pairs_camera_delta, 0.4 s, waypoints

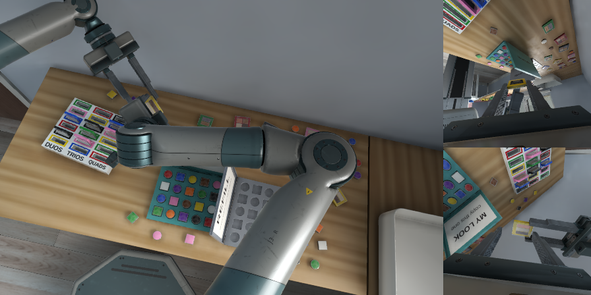R -177 -91 785, -9 -34 94, -51 -79 -33, 84. L -207 -125 793, 49 79 36, 75 -59 28, 51. Camera 978, 7 -37 -93

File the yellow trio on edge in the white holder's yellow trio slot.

R: position x=+66 y=+9 z=+18 rotation rx=-6.6 ry=+2.3 rz=-8.8 | L: position x=-50 y=-23 z=+21 rotation rx=+13.0 ry=+3.3 rz=+8.3 grip=-6
